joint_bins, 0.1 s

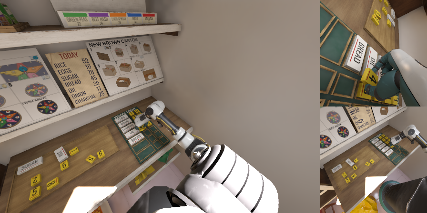R joints 12 33 104 61 -80 -66, 486 -309 60, 32 -9 -94, 33 94 2, 17, tips 15 24 124, 16 69 126, 6 45 62, -10 43 56, -22 42 51. Torso joints 448. Base. Head -45 40. Camera 51 -66 660, 54 -54 -65, -71 -71 0

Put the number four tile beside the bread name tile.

127 131 128 133 128 124 5 128 128 128 128 128 128 128 128 128 128 128 128 128 128 128 128 128 128 128 128 128
